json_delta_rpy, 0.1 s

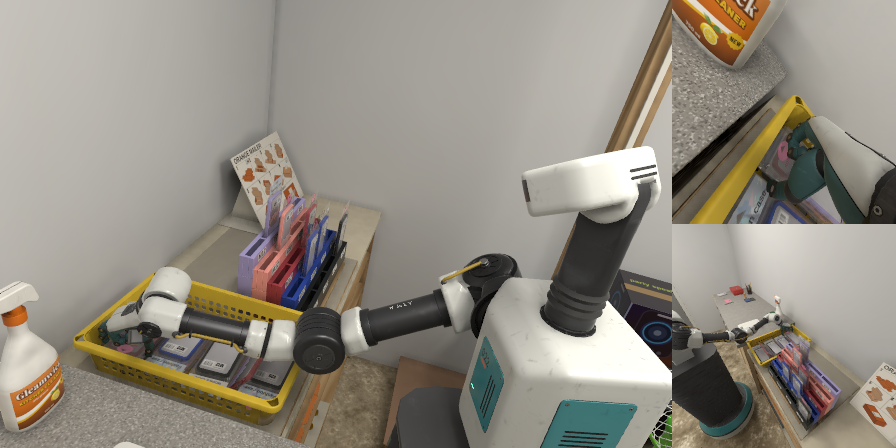R 711 -284 901, -5 -17 -98, 99 -14 -2, 54, tips 15 11 124, 21 42 63, 3 117 123, -10 38 59, -21 38 54. Base. Camera 360 470 1650, -6 -89 -45, -99 0 13

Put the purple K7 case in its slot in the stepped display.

{"arm": {"grip": 0.48, "thumb": {"thumb_x": -0.1, "thumb_y": 9.0, "thumb_z": 0.0}, "middle": {"middle_x": -0.2, "middle_y": -7.9, "middle_z": 2.1}}}
